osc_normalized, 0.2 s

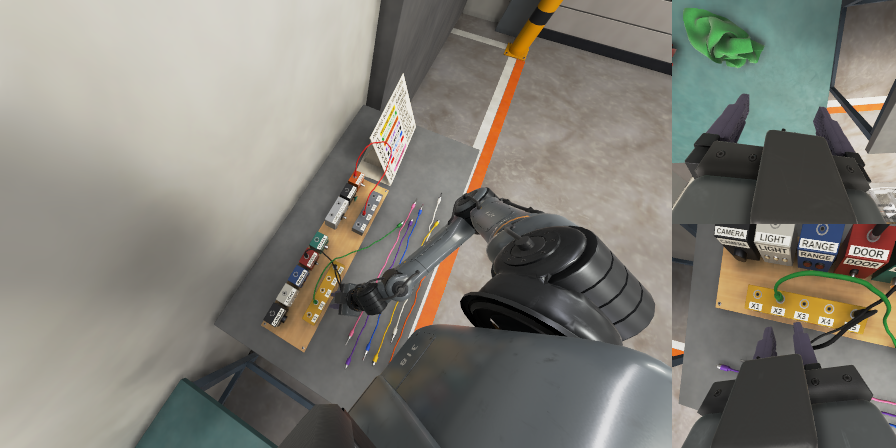R 230 -65 143, 36 34 -87, 62 -78 -5, 28. L 166 627 222, 0 0 -100, 0 -100 0, 94. Base. Head -45 68. Camera 200 -40 975, 26 -26 -93, -71 -71 0

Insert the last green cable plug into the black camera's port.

[-0.051, -0.158, 0.104, -0.037, 0.135, 0.185, 0.41, 0.000, 0.000, 0.000, 0.000, 0.000, 0.000, -1.00, 0.000, 0.000, 0.000, 0.000, 0.000]
